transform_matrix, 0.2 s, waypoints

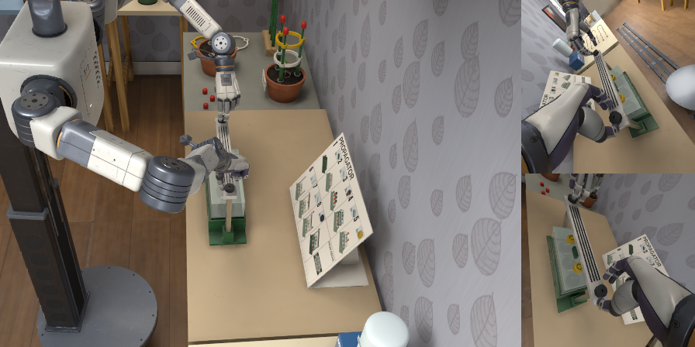R 486 -18 1056, 0 0 -100, 59 80 0, 39, tips 15 20 125, 24 74 126, 6 74 125, -10 40 66, -21 39 59. L 444 295 1056, -1 0 -100, -21 98 0, 39, tips 15 -20 125, 23 -74 126, 6 -74 126, -10 -40 65, -21 -39 59. Camera 522 -1214 2295, 3 71 -71, 100 2 7
right matrix: -0.804 0.595 0.005 0.486 0.595 0.804 0.003 -0.018 -0.002 0.005 -1.000 1.056; gripper: 0.039; thumb: 0.015 0.020 0.125; index: 0.024 0.074 0.126; middle: 0.006 0.074 0.125; ring: -0.010 0.040 0.066; little: -0.021 0.039 0.059
left matrix: -0.979 -0.206 -0.007 0.444 -0.206 0.979 -0.001 0.295 0.007 0.001 -1.000 1.056; gripper: 0.039; thumb: 0.015 -0.020 0.125; index: 0.023 -0.074 0.126; middle: 0.006 -0.074 0.126; ring: -0.010 -0.040 0.065; little: -0.021 -0.039 0.059

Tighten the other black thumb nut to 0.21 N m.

right matrix: -0.839 0.545 0.004 0.488 0.545 0.839 0.002 -0.019 -0.002 0.004 -1.000 1.055
left matrix: -0.964 -0.264 -0.005 0.445 -0.264 0.965 0.001 0.294 0.005 0.002 -1.000 1.055; thumb: 0.015 -0.019 0.125; index: 0.024 -0.074 0.126; middle: 0.006 -0.075 0.126; ring: -0.010 -0.040 0.066; little: -0.021 -0.039 0.060
